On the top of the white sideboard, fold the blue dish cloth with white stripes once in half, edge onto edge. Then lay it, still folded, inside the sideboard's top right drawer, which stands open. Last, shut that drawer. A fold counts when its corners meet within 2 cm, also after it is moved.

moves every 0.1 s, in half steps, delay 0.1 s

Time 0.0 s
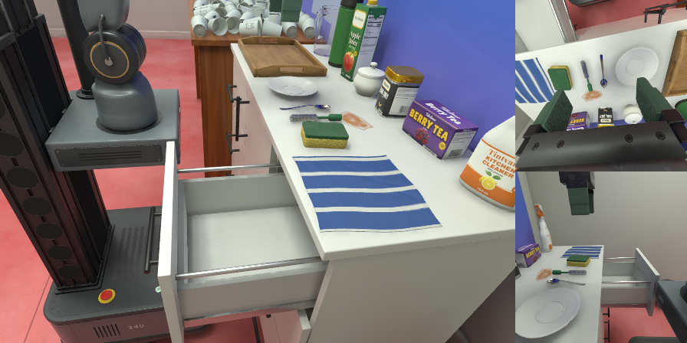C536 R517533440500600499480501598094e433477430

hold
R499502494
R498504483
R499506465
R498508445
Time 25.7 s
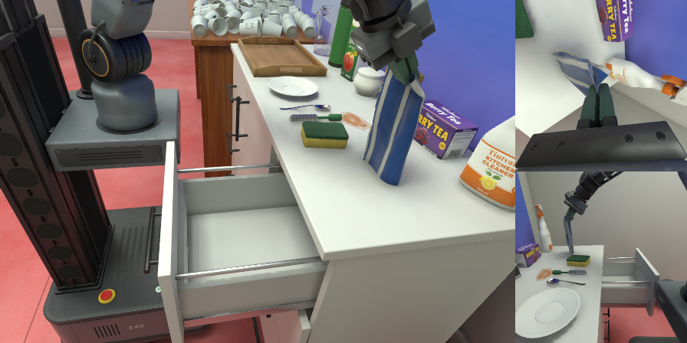C536 R566542377560579512577438516003e461488410

R500500500
hold
hold
hold
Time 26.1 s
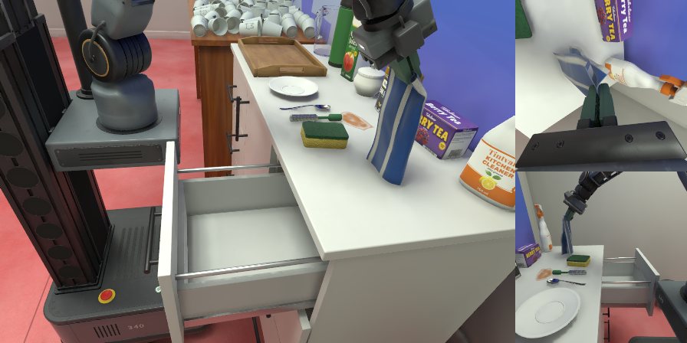C536 R566542377560579513577438516003e461488410

hold
hold
hold
hold
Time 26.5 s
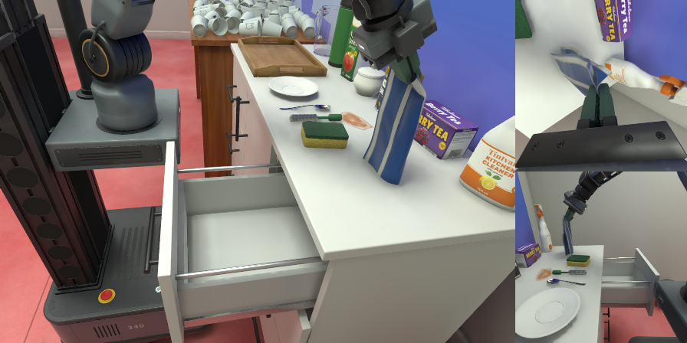C536 R566542377560579513577438516003e461488410

hold
hold
hold
hold
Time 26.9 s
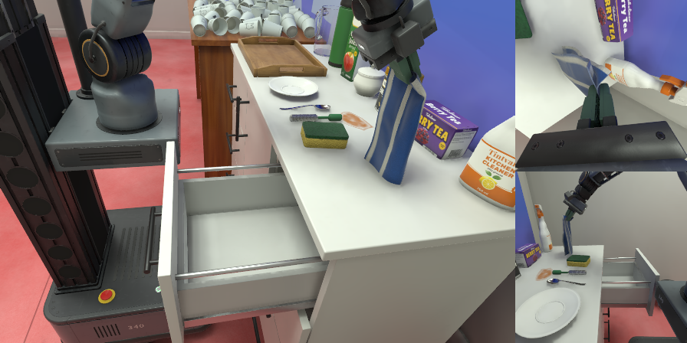C536 R566542377560579513577438516003e461488410

hold
hold
hold
hold
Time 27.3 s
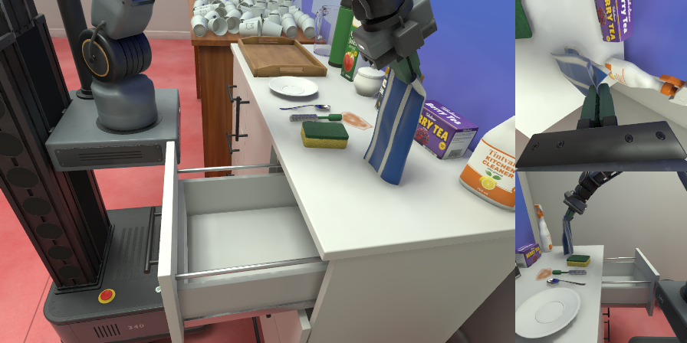C536 R566542377560579513577438516003e461488410

hold
hold
hold
hold
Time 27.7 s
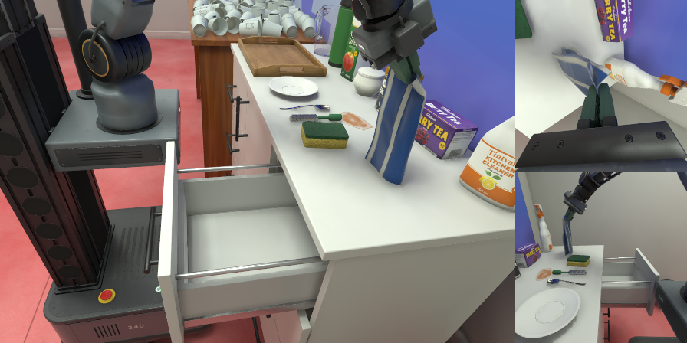C536 R566542377560579513577438516003e461488410

R490508498
R480516496
R463530492
R450544489
R440556487
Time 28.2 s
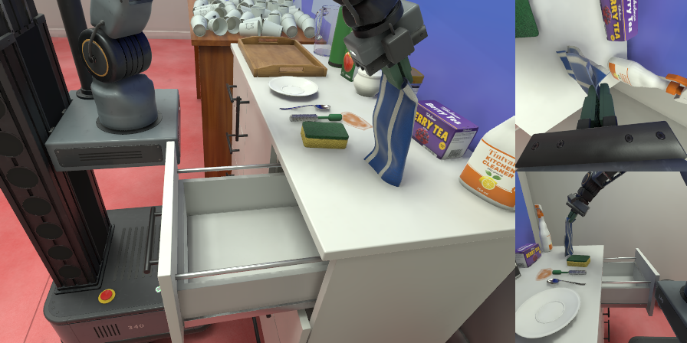C536 R560547376560579513577438516003e457486410

R435562485499500498500
R432566484501500497500
R432570484501500497500
R432572484501500497500
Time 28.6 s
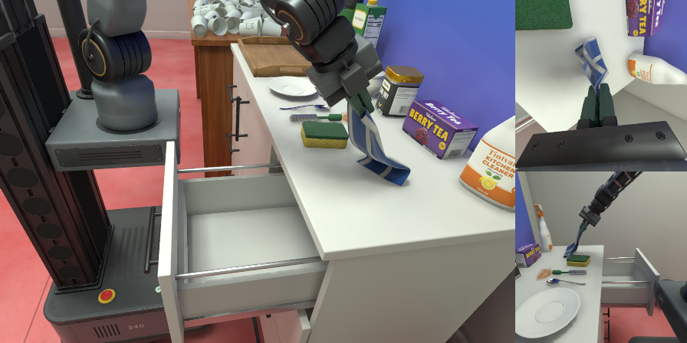C536 R547560373562577513576437515003e452484410

R430574485500500496500
R430572485500500496500
R432572484500500496500
R439566485
